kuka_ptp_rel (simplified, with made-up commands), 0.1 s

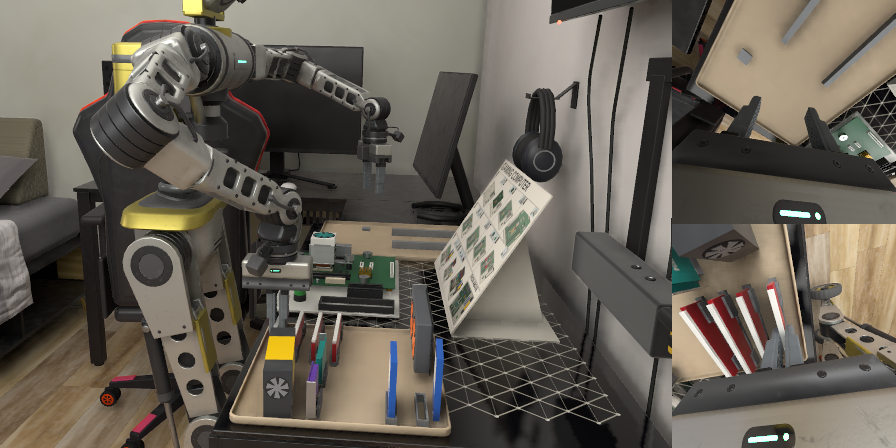R joints 21 76 -70 126 47 -63 148, 235 -301 799, 0 0 -100, -100 0 0, 5. L joints 90 76 -112 105 -96 69 -123, 381 392 911, 0 0 -100, 47 -88 0, 62. Torso joints 478. Base. Camera 392 -1267 1228, -6 97 -25, 100 7 2

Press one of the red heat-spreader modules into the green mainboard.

R: PTP_REL {A1 0.57, A2 1.19, A3 0.74, A4 1.78, A5 1.19, A6 -0.98, A7 0.09}
R: GRIP(0.0)
